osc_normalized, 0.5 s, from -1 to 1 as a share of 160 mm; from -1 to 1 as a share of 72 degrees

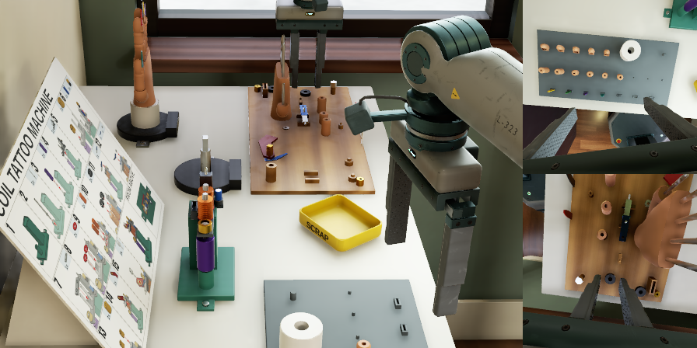R 401 -627 39, 0 0 -100, 97 -23 0, 36. L 528 194 178, 0 0 -100, 0 -100 0, 128. Base. Camera 914 925 767, -23 -83 -50, -97 25 1

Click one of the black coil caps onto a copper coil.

[0.005, 0.011, -0.018, 0.000, 0.000, 0.000, 0.45, 0.000, 0.000, 0.000, 0.000, 0.000, 0.000, -1.00, 0.000, 0.000, 0.000]
